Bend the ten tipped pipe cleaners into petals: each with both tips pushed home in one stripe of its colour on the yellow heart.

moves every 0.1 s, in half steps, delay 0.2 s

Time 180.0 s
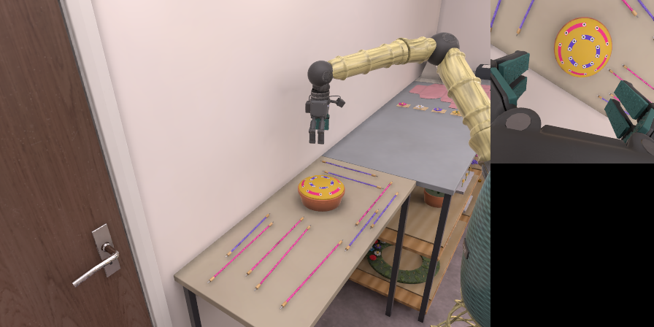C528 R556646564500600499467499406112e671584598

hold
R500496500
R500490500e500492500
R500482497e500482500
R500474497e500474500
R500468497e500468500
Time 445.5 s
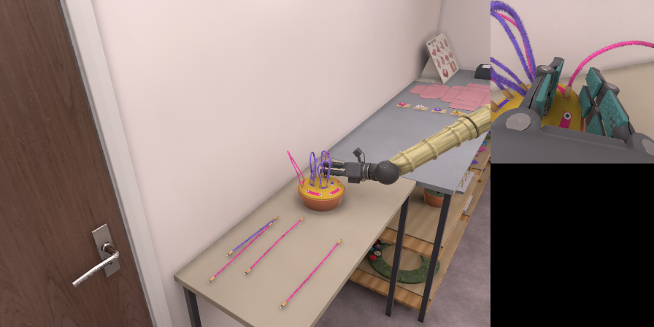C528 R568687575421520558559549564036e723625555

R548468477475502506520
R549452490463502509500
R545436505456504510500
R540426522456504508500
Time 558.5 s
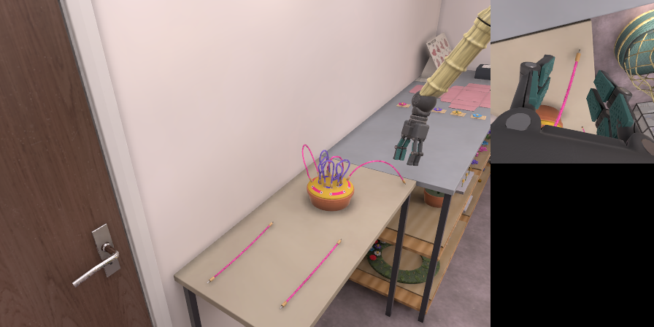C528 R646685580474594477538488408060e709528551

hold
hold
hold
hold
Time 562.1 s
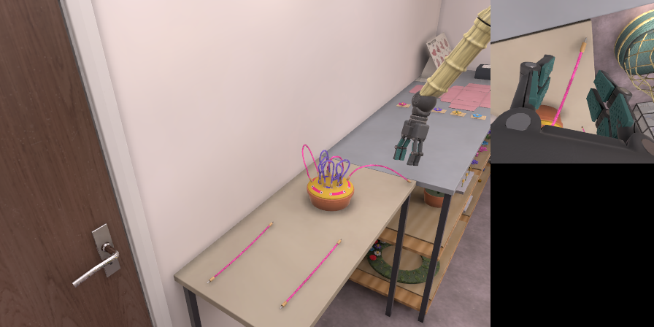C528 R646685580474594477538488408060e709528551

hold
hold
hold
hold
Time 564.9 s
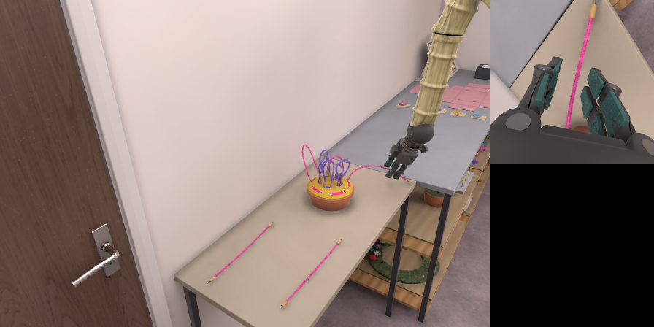C528 R631691572485588544483542411040e656521536

hold
hold
hold
hold
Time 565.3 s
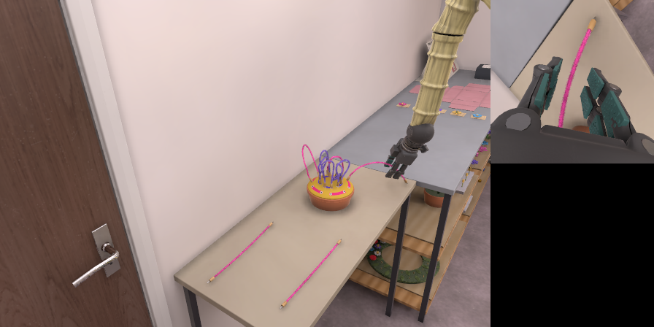C528 R631691572485588544483542411040e656521536

hold
hold
hold
hold
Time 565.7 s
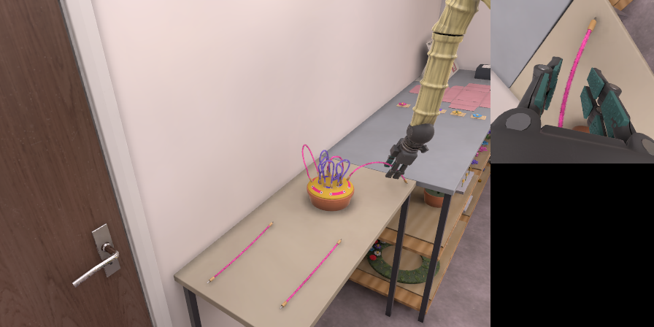C528 R631691572485588544483542411040e656521536

hold
hold
hold
hold
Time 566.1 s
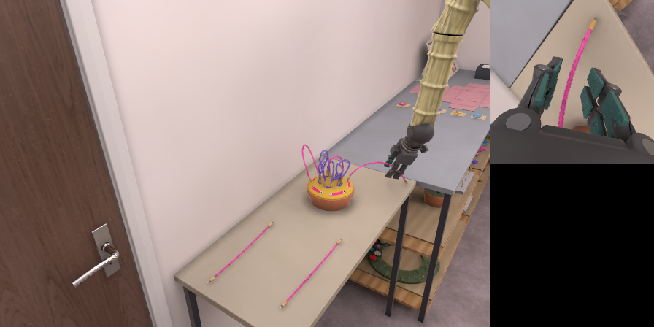C528 R631691572485588544483542411040e656521536

hold
hold
hold
hold
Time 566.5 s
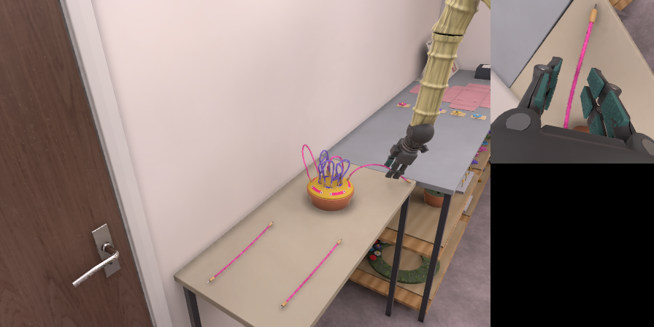C528 R631691572485588544483542411040e656521536

hold
hold
hold
hold
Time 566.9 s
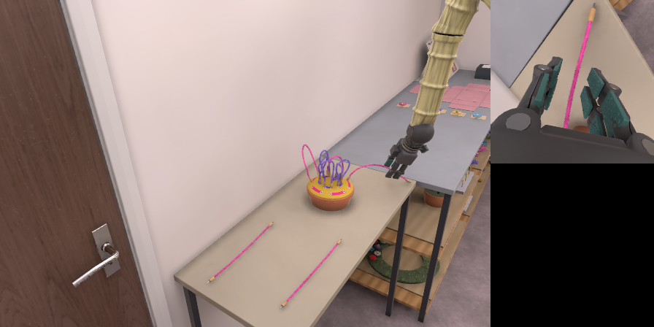C528 R631691572485588544483542411040e656521536

hold
hold
hold
hold
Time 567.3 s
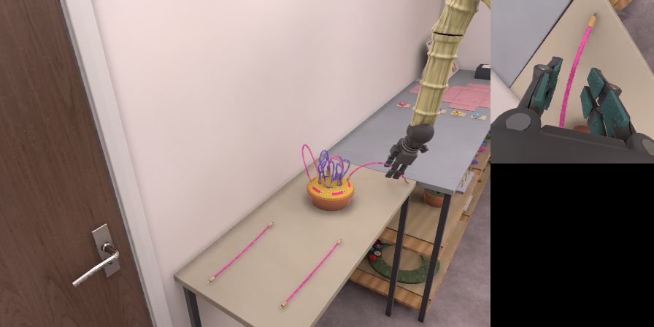C528 R631691572485588544483542411040e656521536

hold
hold
hold
hold
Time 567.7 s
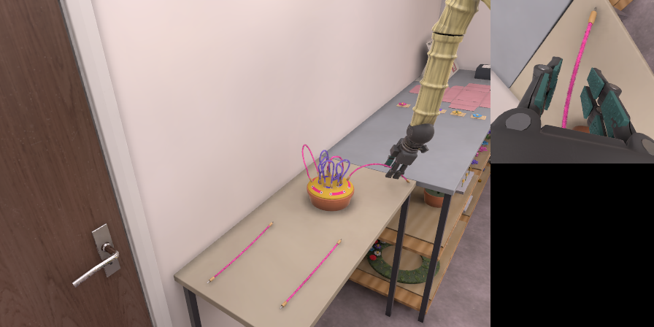C528 R631691572485588544483542411040e656521536

hold
hold
hold
hold
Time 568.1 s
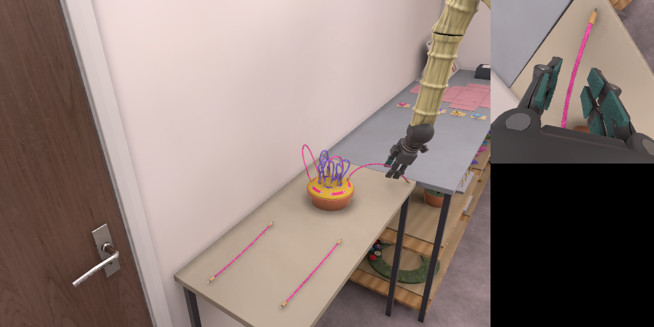C528 R631691572485588544483542411040e656521536

hold
hold
hold
hold
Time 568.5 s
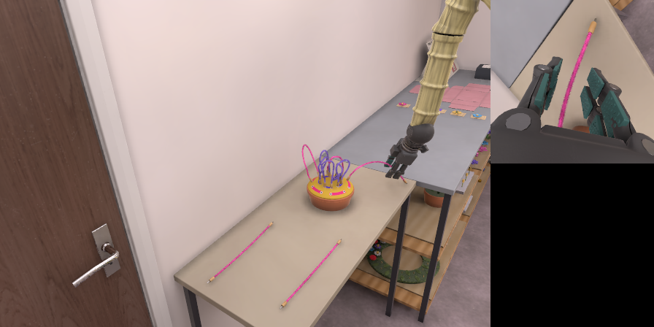C528 R631691572485588544483542411040e656521536

hold
hold
hold
hold
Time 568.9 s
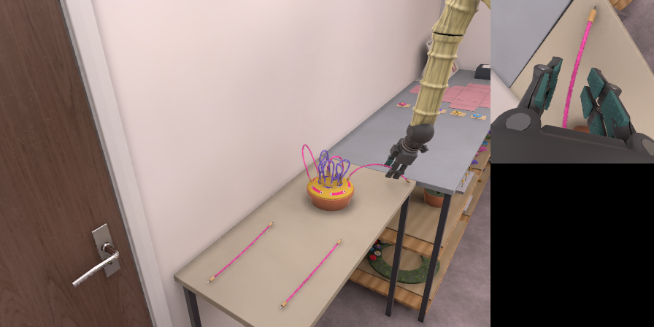C528 R631691572485588544483542411040e656521536

hold
hold
hold
hold
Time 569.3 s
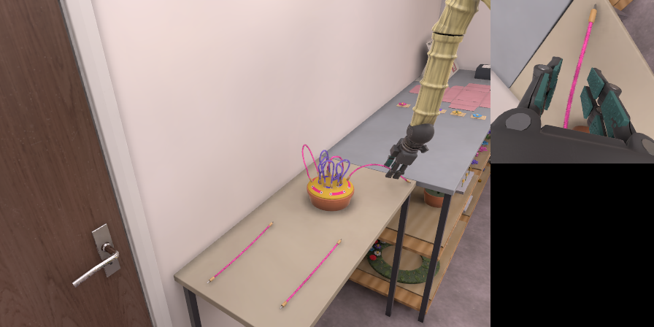C528 R631691572485588544483542411040e656521536

hold
hold
hold
hold
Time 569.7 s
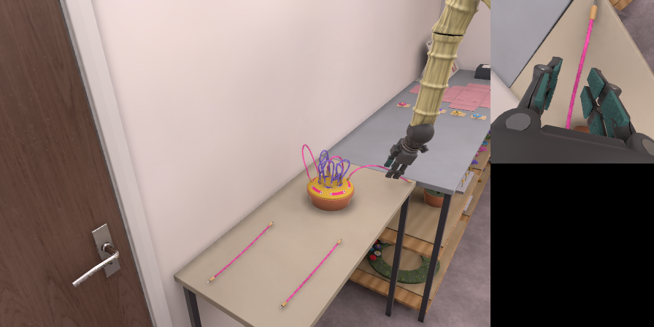C528 R631691572485588544483542411040e656521536

hold
hold
hold
hold
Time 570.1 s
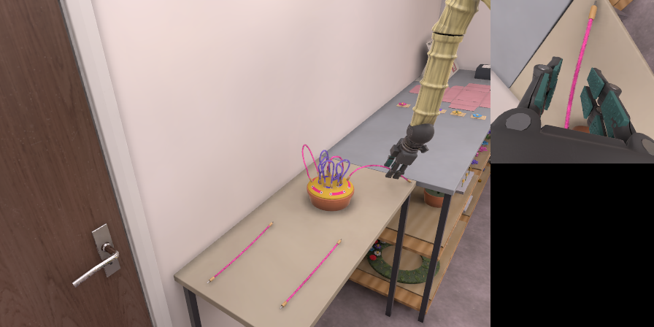C528 R631691572485588544483542411040e656521536

hold
hold
hold
hold
